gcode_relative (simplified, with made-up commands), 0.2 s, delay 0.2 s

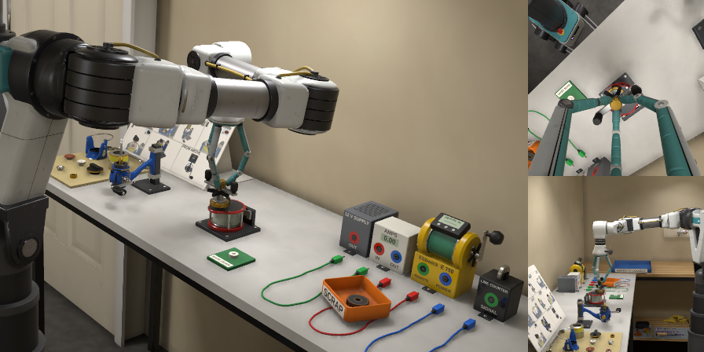R 580 -70 133, 0 0 -100, 99 11 0, 19, tips 0 -16 199, 14 8 199, -14 8 199. Base. Camera -752 -937 715, 82 46 -33, 52 -85 9

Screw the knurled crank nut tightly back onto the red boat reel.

G91 G1 X0.1 Y-0.8 Z0.2 A0.0 B0.1 C-23.5 S4.1
M100 (index) -1.1 -0.5 -0.5
M100 (middle) 1.1 -1.1 -0.1
